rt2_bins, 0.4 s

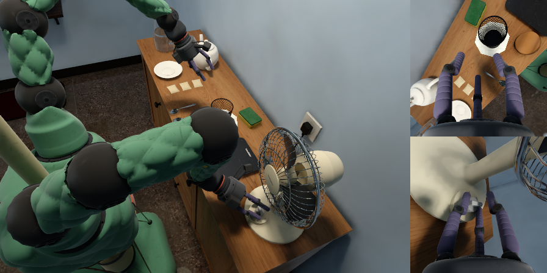R 554 -241 64, 67 -60 -44, 33 -29 90, 36. L 569 297 218, 47 -29 -83, -47 -88 4, 61. Camera 229 -471 846, 27 57 -78, 92 -38 4

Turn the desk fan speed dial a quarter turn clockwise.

0 122 133 133 128 128 128 123 128 128 128 128 128 128 102
